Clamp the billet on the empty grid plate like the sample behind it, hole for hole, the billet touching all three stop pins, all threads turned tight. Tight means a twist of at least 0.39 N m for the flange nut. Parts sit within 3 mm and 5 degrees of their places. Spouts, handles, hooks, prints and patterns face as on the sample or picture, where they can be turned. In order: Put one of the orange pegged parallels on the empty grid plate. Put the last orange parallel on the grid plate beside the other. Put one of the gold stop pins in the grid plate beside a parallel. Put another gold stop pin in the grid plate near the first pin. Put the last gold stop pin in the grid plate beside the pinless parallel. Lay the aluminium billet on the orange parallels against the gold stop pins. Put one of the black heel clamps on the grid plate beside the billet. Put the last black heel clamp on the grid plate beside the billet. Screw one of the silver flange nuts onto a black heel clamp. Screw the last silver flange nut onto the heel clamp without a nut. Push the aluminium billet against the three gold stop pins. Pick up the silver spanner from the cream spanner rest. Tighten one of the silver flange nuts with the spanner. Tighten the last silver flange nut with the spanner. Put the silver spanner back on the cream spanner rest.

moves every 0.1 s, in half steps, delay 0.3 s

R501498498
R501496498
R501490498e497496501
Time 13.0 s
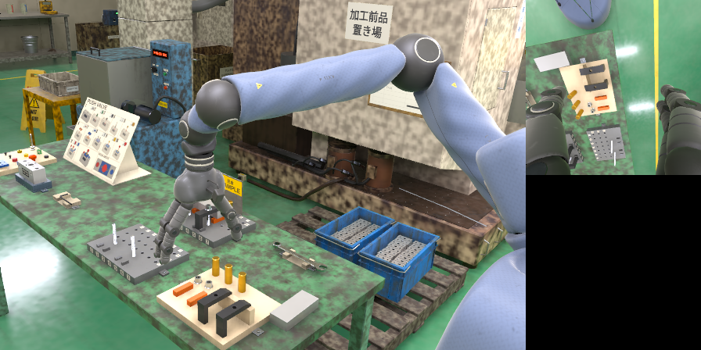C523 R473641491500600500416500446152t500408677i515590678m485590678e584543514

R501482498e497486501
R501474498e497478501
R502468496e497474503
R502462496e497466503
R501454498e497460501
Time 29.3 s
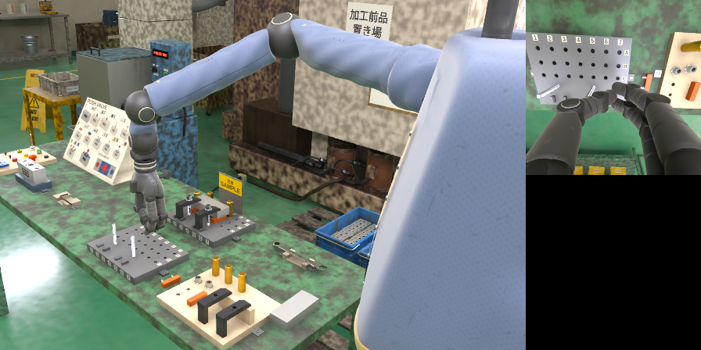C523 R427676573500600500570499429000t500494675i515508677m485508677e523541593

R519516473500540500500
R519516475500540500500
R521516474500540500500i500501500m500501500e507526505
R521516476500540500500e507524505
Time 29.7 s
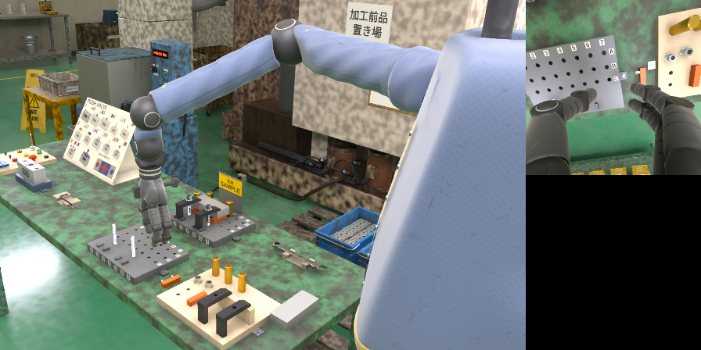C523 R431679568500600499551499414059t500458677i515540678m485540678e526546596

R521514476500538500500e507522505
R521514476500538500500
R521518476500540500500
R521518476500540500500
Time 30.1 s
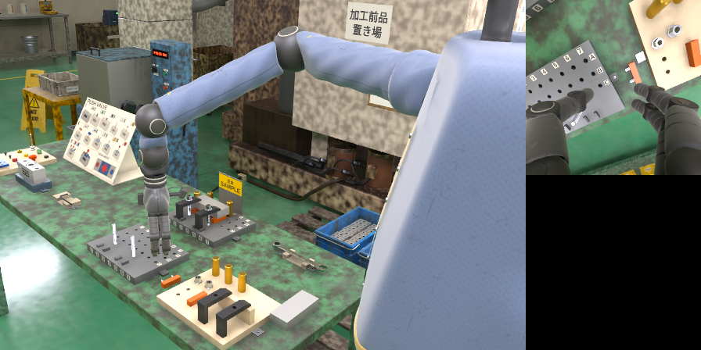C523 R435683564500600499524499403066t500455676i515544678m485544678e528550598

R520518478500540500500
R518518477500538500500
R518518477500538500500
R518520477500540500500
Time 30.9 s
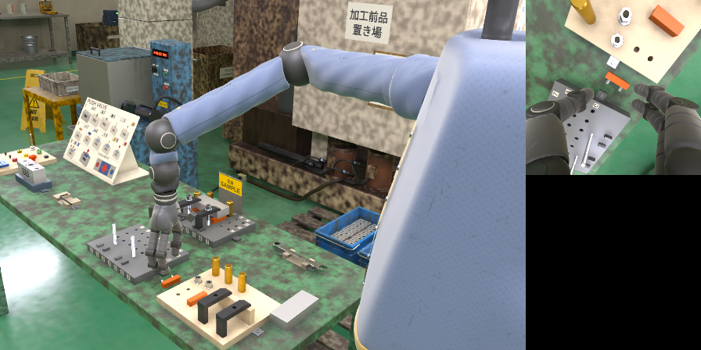C523 R443692555499600499467499406066t500455676i515544678m485544678e532561600

R507520492500512500500
hold
hold
R502496496500500500500
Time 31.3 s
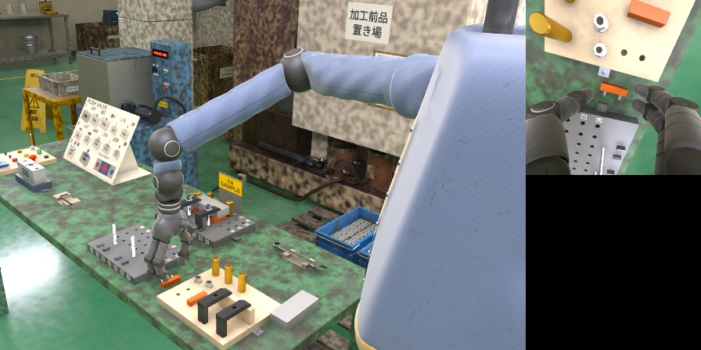C523 R445697552499600499445499416066t500455676i515544678m485544678e533565600

hold
hold
hold
R503504493
R505514487500502500500
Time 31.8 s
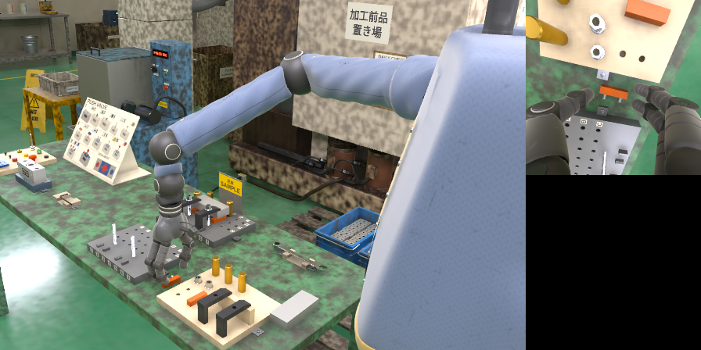C523 R446698552499600499444498417066t500455676i515544678m485544678e533566600

R505522489
R502526494
R501522498
R503514497
R503508497
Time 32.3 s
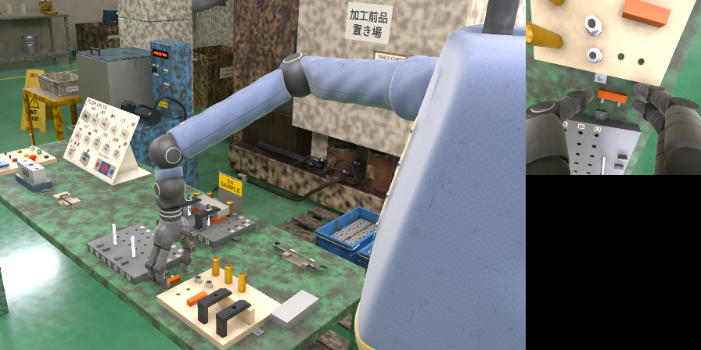C523 R446701551499600499443498418066t500455676i515544678m485544678e532568599

Ri500501501
hold
Rt500504500i500497500m500496500
Rt500505500i500495500m500495500
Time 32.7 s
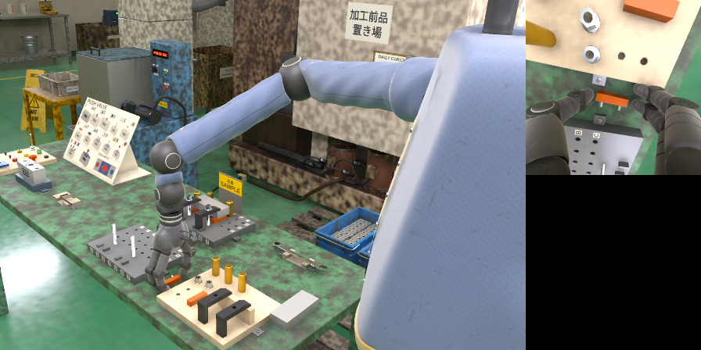C523 R446704551499600498443498418066t500455676i515543678m485544678e532570599

Rm500495500
Rt500505500m500495500
Rt500499500i500495500m500495500
Rt500499500m500495500
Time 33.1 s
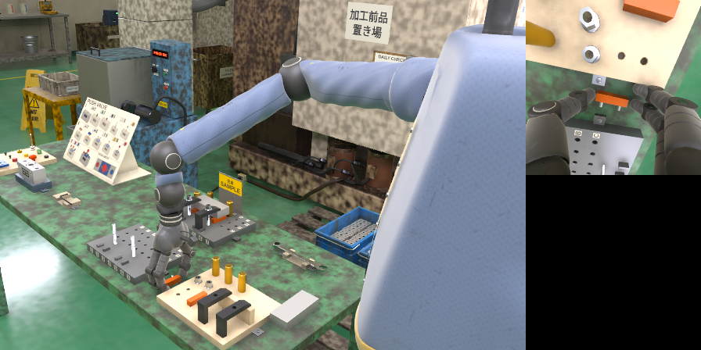C523 R446704551499600498443498418060t500459676i515542678m485540678e532571599

Rm500495500
Ri500495500m500501500
hold
Ri500495500
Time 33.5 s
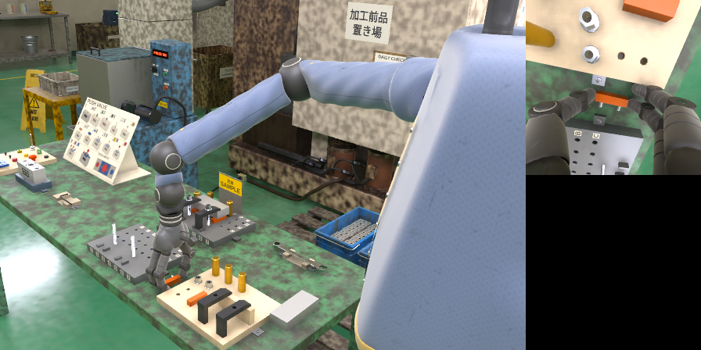C523 R446704551499600498443498418057t500459676i515540678m485536678e532571599

Rt500502500i500498500m500497500
Rt500506499i500496499m500494499
Rm500494499
Rt500506499i500495499m500494499
R503498497
hold
Ri500495500m500493499
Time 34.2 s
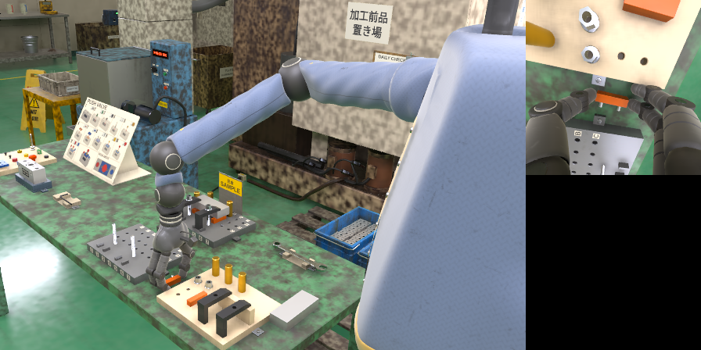C523 R446705551499600498442498418054t500461676i515538678m485536678e532571599

Rt500506499i500494499
R503492499t500507499m500492498
R503484499
R503472499t500507499m500491499
R500460500500496500500t500507499i500499500m500489498
R498450499500486500500i500498500m500490498
R499444497500474500500e500460504
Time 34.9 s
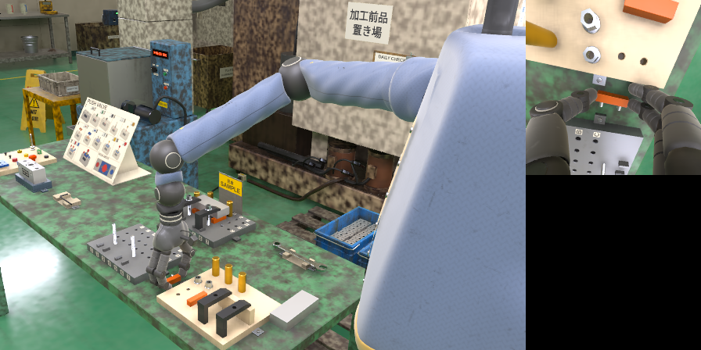C523 R446703551499600498443498418051t500461676i515534677m485536678e532570599

R500450496500464500500
R501460498500458500500
R501478498500446500500
R500492500500434500500
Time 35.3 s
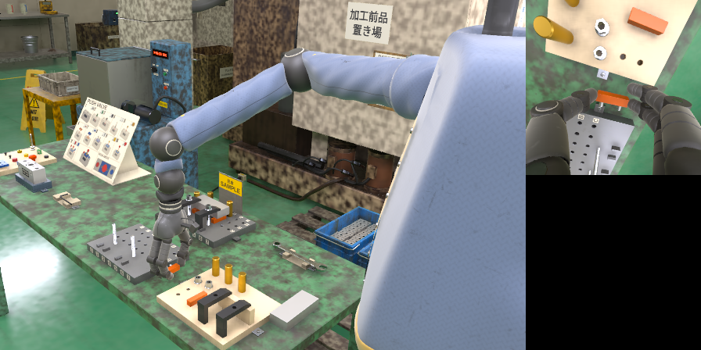C523 R446694551499600498454498411050t500462676i515532677m485536678e533564600

R501496498500418500500e484476491
R499494497500406500500
R500494496500398500500
R502500496500396500500e480474490
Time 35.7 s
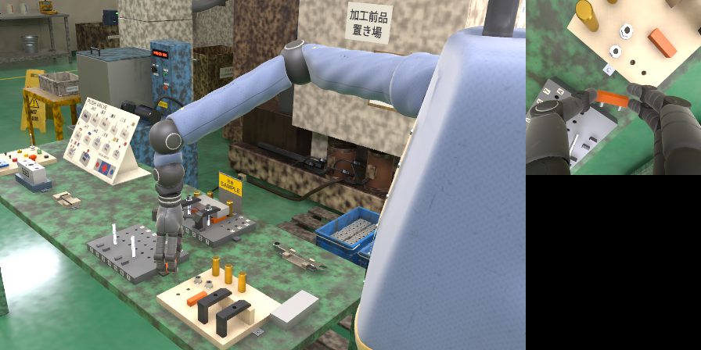C523 R446690551500600498494498400049t500462676i515531677m485536678e533559600

R501494498500396500500
R501494498500396500500
R501496498498398499500e480472485
R502496496498398499500
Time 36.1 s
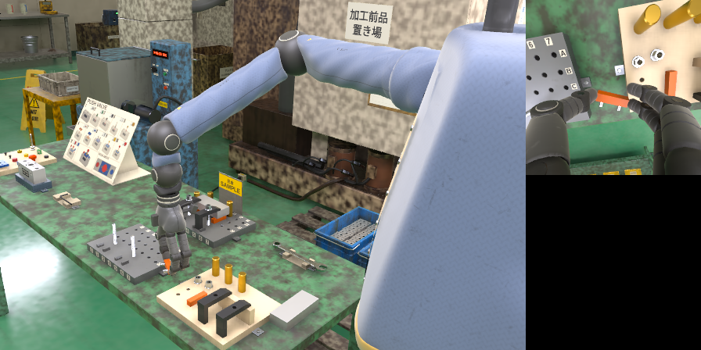C523 R446690551501600499563498422049t500462676i515531677m485536678e529552598

R499494497500398500500e477466482
R501494498499398502500
R502496496499396502500
R503498497498394499500e480468481
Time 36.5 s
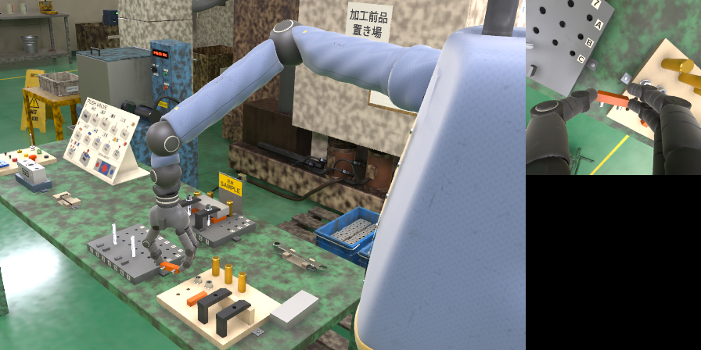C523 R446690551502600499599498485049t500462676i515531677m485536678e525546595

R501494498500402500500e487482488
R500494496500420500500e506522507
R503496503502448501500e523542522
R506496517505476504500e529538525
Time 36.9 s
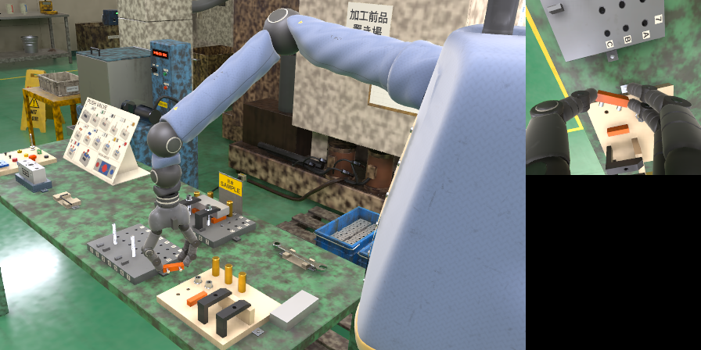C523 R446690551502600501582498557049t500462676i515531677m485536678e521538592

R504494538511494511500e538530528
R501492561518498518500e559544541
R496492580525500523500e560540539
R486492589526500526500e550524531
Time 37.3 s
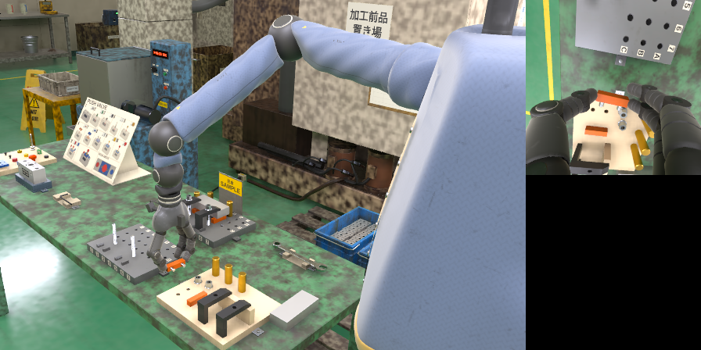C523 R446690554499600504560498580049t500462676i515531677m485536678e525542595

R475494589526498526500e533508520
R465492587528498526500e523504513
R457494584528498526500e521516513
R452496580528498526500e530544516
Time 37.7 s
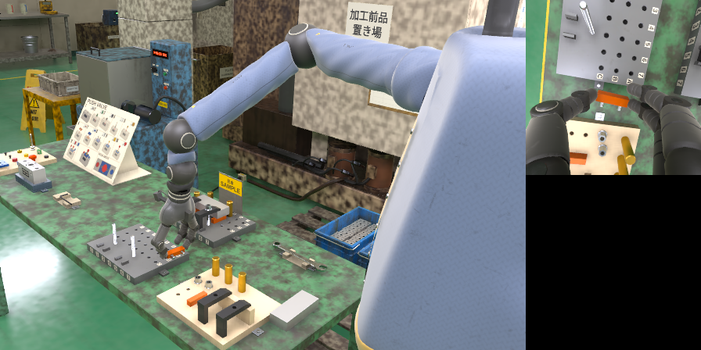C523 R443689571483597520560495580049t500462676i515531677m485536678e536548602

R450498575530498527500e524552514
R450502570530500527500
R447500561529498529500
R446500549527498528500
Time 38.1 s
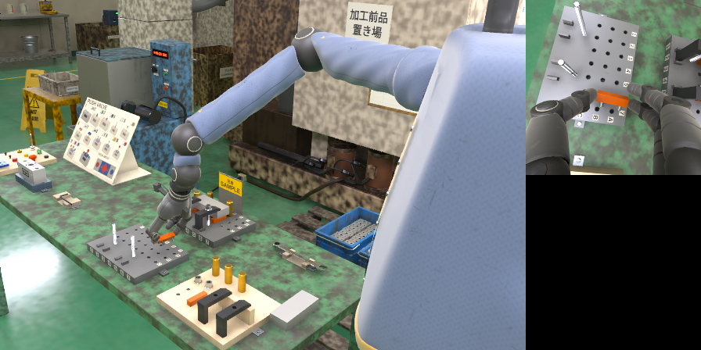C523 R433688589466587537560490579049t500462676i515531677m485536678e541551605

R447502541527498528500e501548498
R450506534528498526500e495552496
R458510528528498526500e481540488
R460508518529496529500
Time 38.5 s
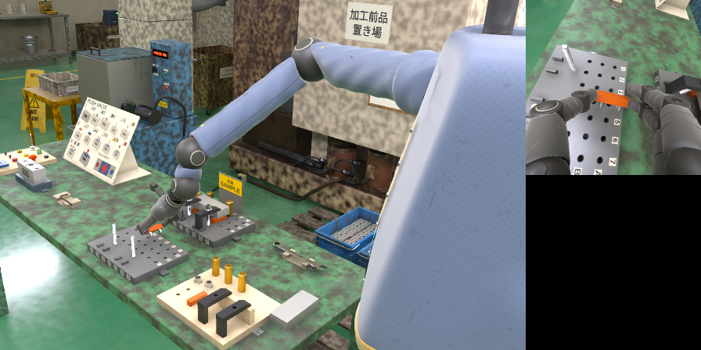C523 R422689602451570552562486577049t500462676i515531677m485536678e542558605

R468510511529496529500
R475512503527498528500
R482510497524498525500
R489506495520498519500
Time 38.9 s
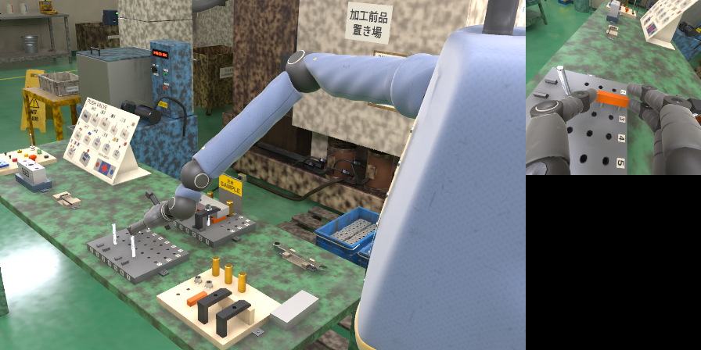C523 R413691608440549563564483575049t500462676i515531677m485536678e538565603

R495502496513498512500
R500498496506498507500
hold
hold
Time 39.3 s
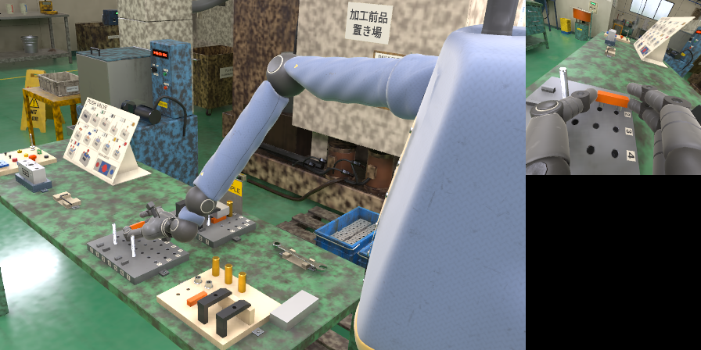C523 R409693609433530568566481573049t500462676i515531677m485536678e525567595

hold
hold
R499500497
R499506497
R499508497t500506499m500491498
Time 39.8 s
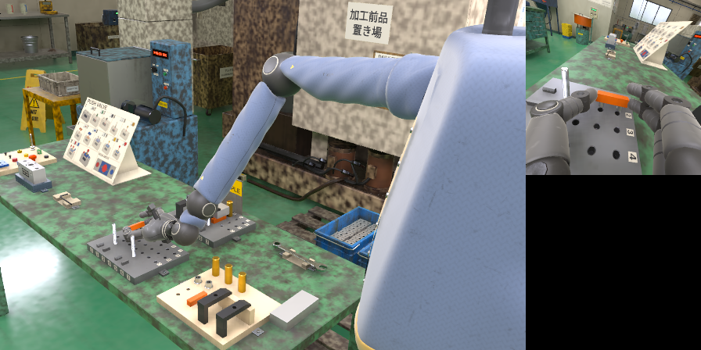C523 R409693609432528568566481573049t500462676i515531677m485536678e522566592

R501506498t500505499i500501500
R502504496
R503502497
R504502495
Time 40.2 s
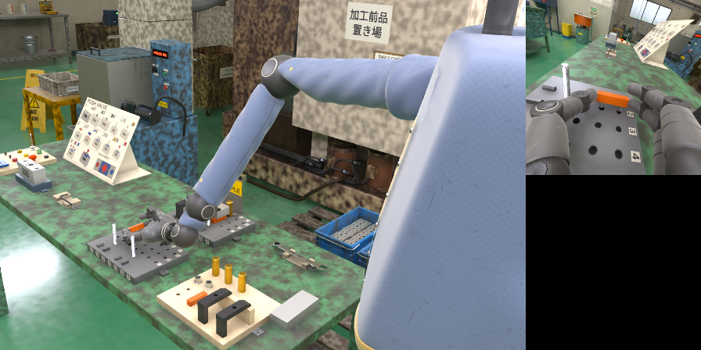C523 R409695609432528568566481573049t500462676i515531677m485536678e521568592

R505502493
hold
R503500493
R503502493
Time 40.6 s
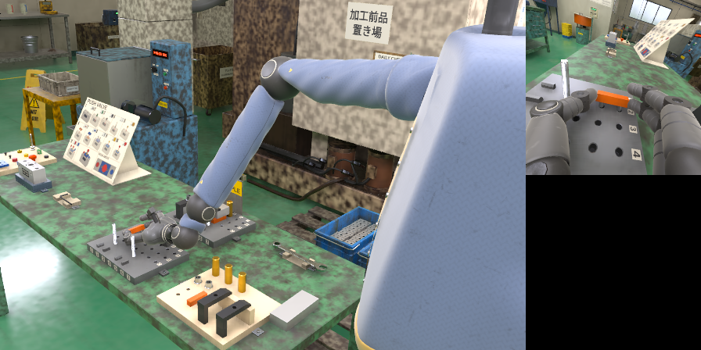C523 R409696609432528568566481573050t500462676i515532677m485536678e521569591

R503504493
R503504493
R503504493
hold
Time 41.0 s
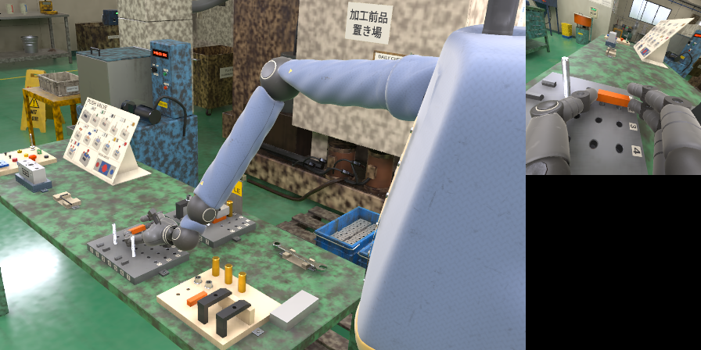C523 R410697608432527568566481573050t500462676i515532677m485537678e520569591

R502496494
hold
hold
Rt500503500m500492499
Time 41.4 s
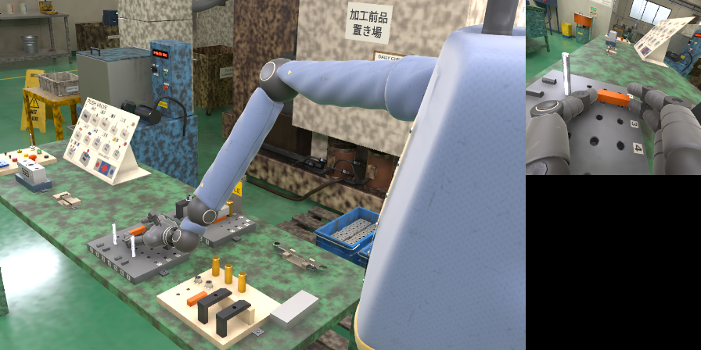C523 R410698608432527568566481573050t500462676i515532677m485537678e520570591

Rt500501500m500497500
Rt500499500i500501500m500501500
Rt500498500i500502500m500502500
Rt500497500i500504500m500503500
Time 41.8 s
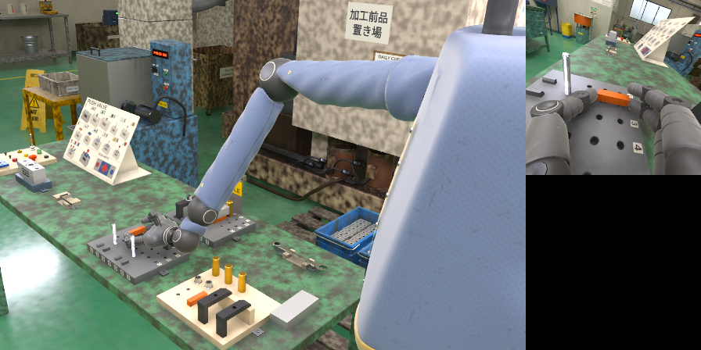C523 R410698608432527568566481573050t500462677i515532677m485537679e520570591

R501496498t500496500i500505500m500504500
Ri500507501m500504500
Rt500497500i500506501m500502499
hold
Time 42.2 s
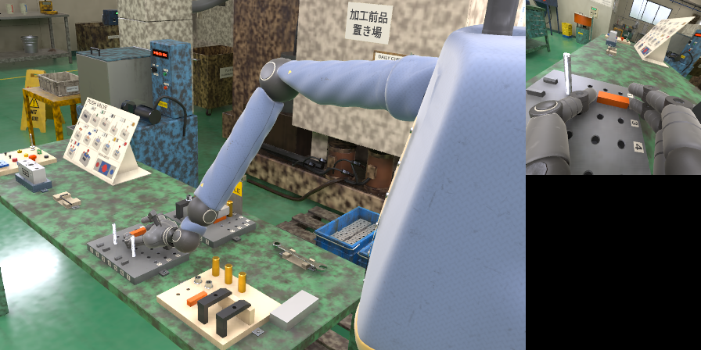C523 R410698607432528568566481573055t500459677i515535677m485540679e520570591

Ri500503500
R501494498
R501482498i500501500
R503472499496504500500e527504519
R502470496487514501500
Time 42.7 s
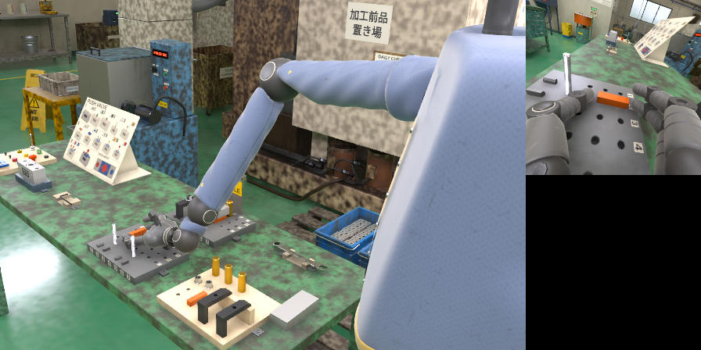C523 R410698608432528568566481573063t500456676i515541678m485543678e520570591

R503478499478522502500t500504500i500496500m500496500
R500480500475526503500t500512500i500488500m500488500
R500482500475528503500t500512500e563578521
R499484497474526505500t500512500i500488500m500488500
